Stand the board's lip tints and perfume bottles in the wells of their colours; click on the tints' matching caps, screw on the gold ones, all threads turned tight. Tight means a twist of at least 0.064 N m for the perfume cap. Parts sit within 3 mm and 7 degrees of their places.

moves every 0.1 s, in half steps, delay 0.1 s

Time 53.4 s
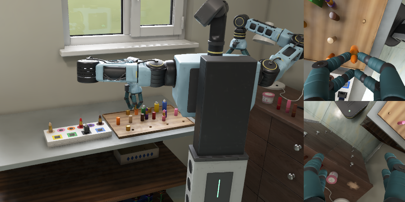C521 R614606672500600499412500548112t519434631i519566631m481566631r481434631e673573627 L479656635500600501559501419008t519512629i519487630m481495627r481506627e437594571

L364486469e513536414
L364494469500502500500
L363498467
L361500468499504503500
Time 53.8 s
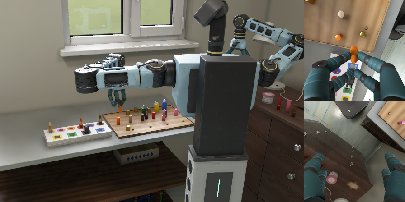C521 R614606672500600500412500548112t519434631i519566631m481566631r481434631e673573628 L457652631500600500558500419008t519512629i519487630m481495627r481506627e439599557

L360498466
L360498466
L360500466499502503500e505504487
L361502468e501502497
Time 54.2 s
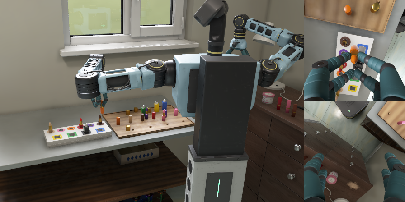C521 R614606672500600500412500548112t519434631i519566631m481566631r481434631e673573628 L435652626500600500557500418008t519512629i519487630m481495627r481506627e441601550

L361506468501502502500e497500508
L364514469e494496516
L378534471e491496524
L400556476499502503500
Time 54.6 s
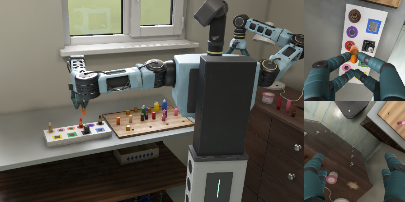C521 R614606672500600500412500548112t519434631i519566631m481566631r481434631e672573628 L413653622501600500556500417008t519512629i519487630m481495627r481506627e441601550

L435570484
L464572490
L486560493
L496542495
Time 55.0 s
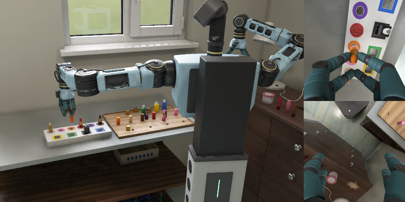C521 R614606672500600500412500548112t519434631i519566631m481566631r481434631e672573628 L400665619501600500555499417008t519512629i519487630m481495627r481506627e439600555

hold
L501510497
hold
hold
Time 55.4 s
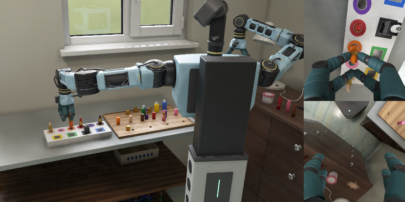C521 R614606672500600500412500548112t519434631i519566631m481566631r481434631e672573628 L400669619500600500555500417008t519512629i519487630m481495627r481506627e439600555

Lt500485493i500526485
hold
hold
L504502498
L504506498
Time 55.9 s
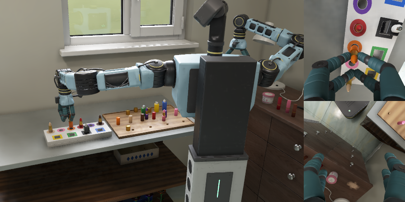C521 R614606672500600500412500548112t519434631i519566631m481566631r481434631e672573628 L399669619500600500555500417008t519512629i519488630m481495627r481506627e439600555

L504510498
L502512499
L501514497
L501514497
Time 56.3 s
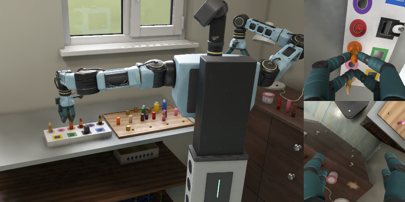C521 R614606672500600500412500548112t519434631i519566631m481566631r481434631e672573628 L400671619500600500555500417008t519512629i519488630m481495627r481506627e439600555

L501512497
L502512499
L502512499
L504512498
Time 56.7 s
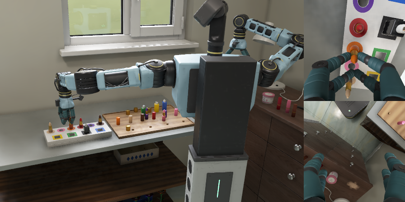C521 R614606672500600500412500548112t519434631i519566631m481566631r481434631e672573628 L399673619500600500555500417008t519512629i519488630m481495627r481506627e439600556

L504512498
L502512499
hold
hold
